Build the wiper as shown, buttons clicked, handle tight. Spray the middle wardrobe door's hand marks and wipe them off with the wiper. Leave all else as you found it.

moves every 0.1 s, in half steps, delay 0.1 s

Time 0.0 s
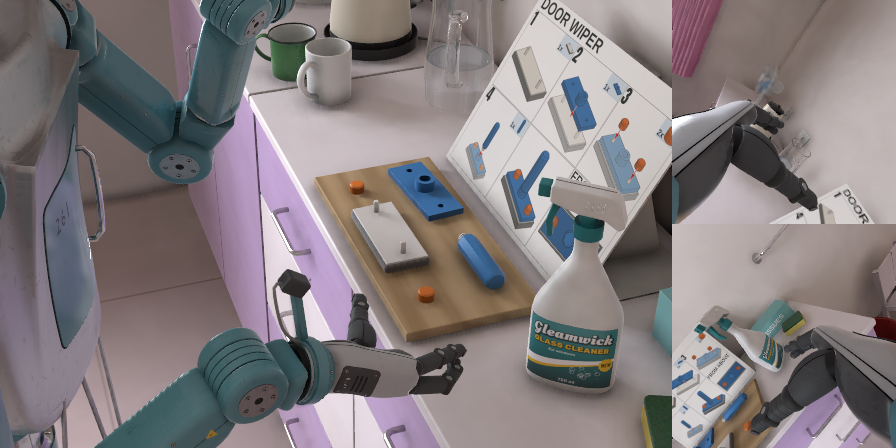C534 R513684482533521592586533461096t515488623i521606624m504606625e414700425 L499638618591520537538500407096t515512623i521394624m504394625e439693600

hold
L502506500501504504500t500494501i500506501m500506500e495506493
L506514499504510509500t500489501i500511501m500512500e487514484
L511524496507516517500t500489501i500512501m500512500e477522474
L515534495510520522500t500488500i500512500m500512500e471524477
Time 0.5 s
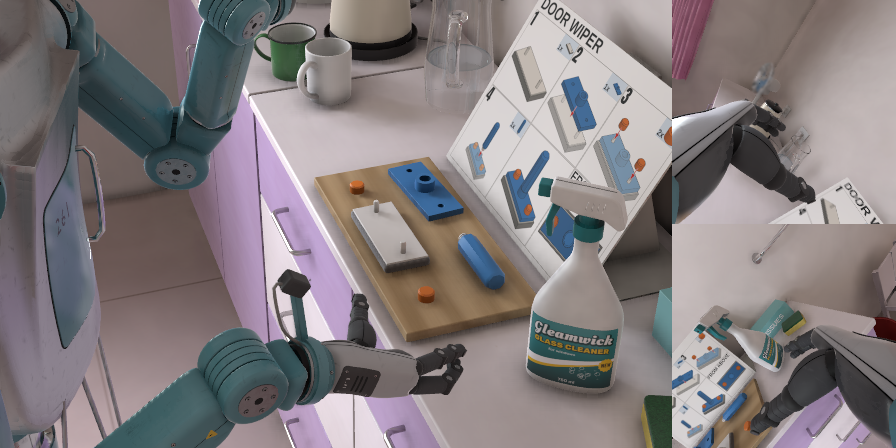C534 R513684482533521592586533461096t515488623i521606624m504606625e414700425 L500640618592524533533504406086t515504624i521403626m504402625e437694598

L517538495511522524500t500488500i500511500m500512500
L517538495511524524500t500488500i500511500m500512500
L519538494511524526500t500489500i500506500m500504500
L519540494511524526500t500499500i500501500m500501500
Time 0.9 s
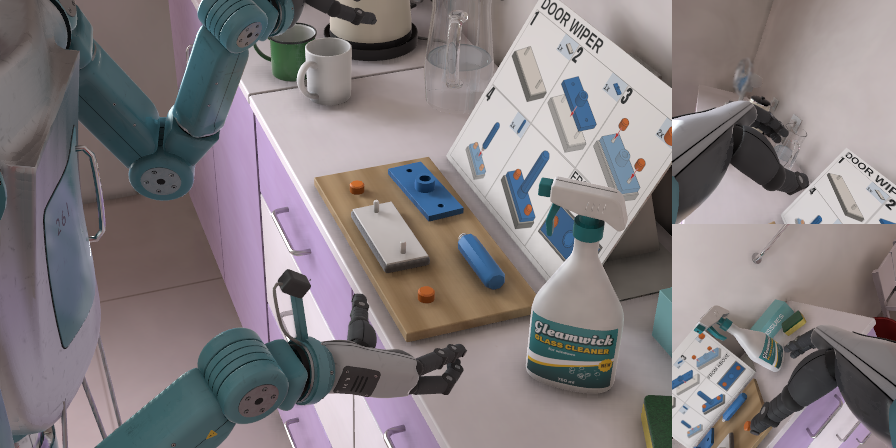C534 R513684482533521592586533461096t515488623i521606624m504606625e414700425 L503649616590538520515516402058t515490624i521417626m504417625e431698597

L519540494511526526500t500496500i500503500m500502500
L519538494511526526500t501484498i500512499m500508499
L519538494511524526500t500499500i500501500m500502500
L519538494511524526500t500504500e486492531
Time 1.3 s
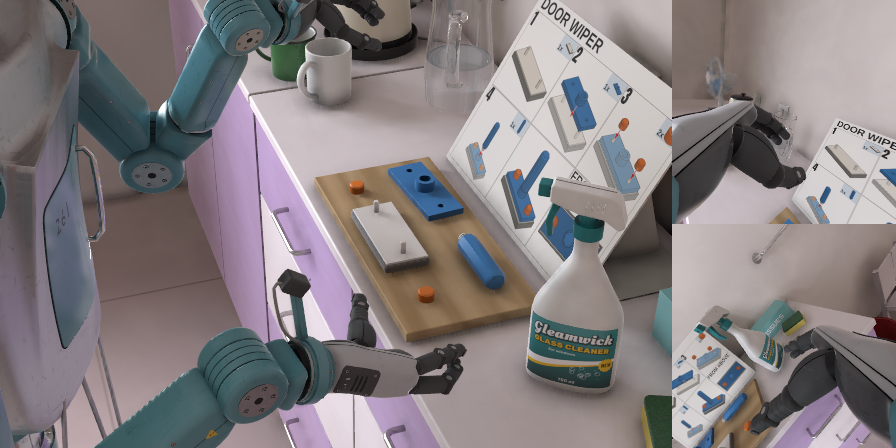C534 R513684482533521592586533461096t515488623i521606624m504606625e414700425 L507658614583555507492525403042t516480624i521425625m504421625e427698602

L519538494511524524500e488490533
L519538494509524525500
L521540494509524527500
L521538492511526526500
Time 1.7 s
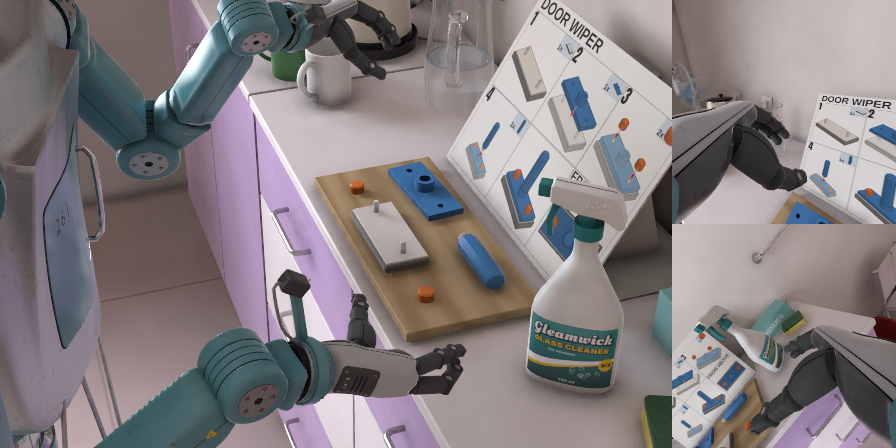C534 R513684482533521592586533461096t515488623i521606624m504606625e414700425 L511667613572569498470528409053t515487624i521419626m504419625e424697609

L521538492511526526500
L521538494511524526500
L521540494511524526500
L521540492511524524500
